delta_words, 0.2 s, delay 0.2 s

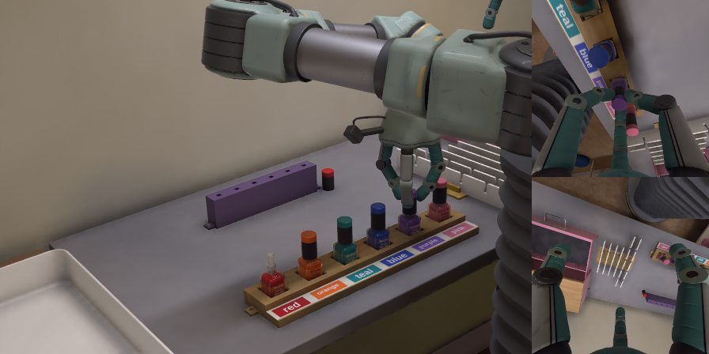R 415 317 1237, 0 100 0, -92 0 -40, 142, tips 0 -82 147, 71 41 147, -71 41 147. L 188 534 1096, 1 100 0, -71 0 70, 17, tips 0 15 146, 15 -9 146, -14 -8 146. Base. Camera 616, -3 41 91, 100 6 0

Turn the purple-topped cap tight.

R right 0 tipaway 0 L right 1 cw 53 close 16t500488494i484509491m516509491
